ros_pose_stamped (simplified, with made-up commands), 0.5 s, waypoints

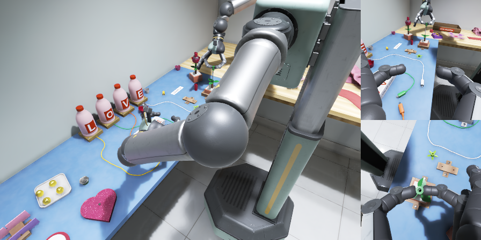R 381 -176 953, -14 62 -77, 95 29 6, 7, tips 0 -15 129, 23 81 144, 0 10 130, -23 80 144. L 350 318 993, 13 -98 -14, -99 -14 0, 46, tips 0 33 129, 23 -96 135, 0 -31 131, -23 -103 129. Base. Camera -28 801 1492, 42 -63 -65, -85 -52 -4
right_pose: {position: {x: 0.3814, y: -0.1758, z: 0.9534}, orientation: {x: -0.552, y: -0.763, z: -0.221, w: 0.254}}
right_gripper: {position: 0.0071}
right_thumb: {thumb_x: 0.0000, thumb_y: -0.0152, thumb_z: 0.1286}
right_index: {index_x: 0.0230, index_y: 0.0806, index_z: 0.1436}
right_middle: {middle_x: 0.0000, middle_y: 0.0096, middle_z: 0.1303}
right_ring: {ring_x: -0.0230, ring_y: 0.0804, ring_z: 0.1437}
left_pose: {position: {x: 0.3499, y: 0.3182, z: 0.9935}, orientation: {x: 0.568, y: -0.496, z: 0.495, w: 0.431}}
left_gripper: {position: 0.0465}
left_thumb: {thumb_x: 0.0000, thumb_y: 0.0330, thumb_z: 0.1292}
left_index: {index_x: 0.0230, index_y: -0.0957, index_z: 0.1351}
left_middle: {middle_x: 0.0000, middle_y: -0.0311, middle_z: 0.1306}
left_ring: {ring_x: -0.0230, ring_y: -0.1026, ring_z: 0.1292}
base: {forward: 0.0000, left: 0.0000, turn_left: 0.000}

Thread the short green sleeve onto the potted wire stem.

right_pose: {position: {x: 0.3825, y: -0.1755, z: 0.9476}, orientation: {x: -0.552, y: -0.763, z: -0.222, w: 0.253}}
right_gripper: {position: 0.0000}
right_thumb: {thumb_x: 0.0000, thumb_y: -0.0125, thumb_z: 0.1273}
right_index: {index_x: 0.0230, index_y: 0.0833, index_z: 0.1424}
right_middle: {middle_x: 0.0000, middle_y: 0.0040, middle_z: 0.1276}
right_ring: {ring_x: -0.0230, ring_y: 0.0829, ring_z: 0.1426}
left_pose: {position: {x: 0.3501, y: 0.3184, z: 0.9933}, orientation: {x: 0.568, y: -0.497, z: 0.495, w: 0.431}}
left_thumb: {thumb_x: 0.0000, thumb_y: 0.0332, thumb_z: 0.1295}
left_index: {index_x: 0.0230, index_y: -0.0997, index_z: 0.1315}
left_middle: {middle_x: 0.0000, middle_y: -0.0312, middle_z: 0.1305}
left_ring: {ring_x: -0.0230, ring_y: -0.1026, ring_z: 0.1294}
base: {forward: 0.0000, left: 0.0001, turn_left: 0.000}
